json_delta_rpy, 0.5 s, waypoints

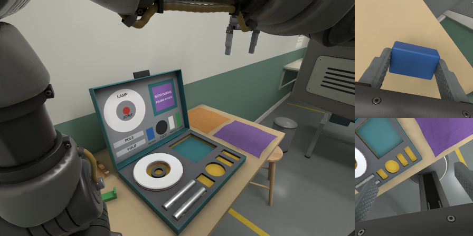R 455 36 461, 0 0 -100, 0 -100 0, 110. L 86 627 75, 0 0 -100, -84 55 0, 61. Base. Camera -101 573 546, 80 -39 -47, -43 -90 2

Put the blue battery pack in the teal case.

{"right": {"position": {"x": 0.4, "y": 0.0, "z": -0.2}}, "left": {"position": {"x": 121.9, "y": -170.4, "z": 12.0}, "rotation": {"roll": -0.1, "pitch": 0.2, "yaw": 29.1}, "grip": 0.51}}
